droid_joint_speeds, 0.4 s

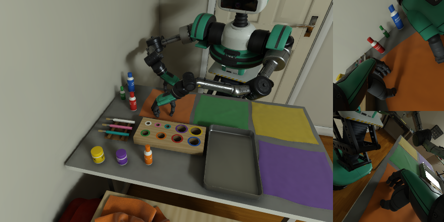R joints 60 60 -46 109 107 -88 -69, 426 -188 15, 0 1 -100, -36 93 1, 49, tips 15 12 124, 21 77 126, 4 74 126, -12 71 122, -28 72 109. L joints 77 1 -55 65 63 -70 -21, 593 -130 15, 0 -1 -100, -35 94 -1, 46, tips 15 -14 124, 21 -75 126, 4 -76 125, -12 -71 122, -28 -72 109. Torso joints 166. Base. Camera 1236 302 630, -66 -43 -61, -55 83 1

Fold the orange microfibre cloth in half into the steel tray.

[0.00, 0.00, 0.00, 0.00, 0.00, 0.00, 0.00, 0.55, 0.000, 0.000, 0.000, 0.000, -0.016, 0.001, 0.000, 0.007, 0.001, 0.000, -0.016, 0.000, 0.000, -0.015, 0.000, 0.00, 0.00, 0.00, 0.00, 0.00, 0.00, 0.00, 0.69, -0.001, -0.011, 0.001, 0.000, 0.009, 0.001, 0.000, 0.014, 0.001, 0.000, 0.016, 0.000, 0.000, 0.015, 0.000, 0.000, 0.000, 0.000, 0.000]
